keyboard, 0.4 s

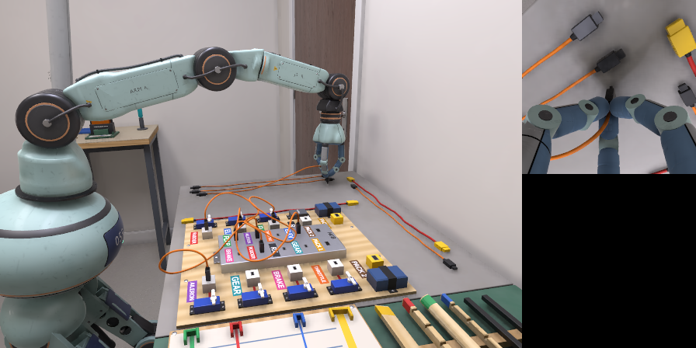R 188 328 992, -5 100 -6, 57 -2 -82, 1, tips 0 -9 145, 8 5 146, -7 4 147. Base. Camera 367, -1 31 95, 100 4 0

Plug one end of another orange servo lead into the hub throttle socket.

> r13 s1 x1 thumb 0 2 2 index -2 -1 1
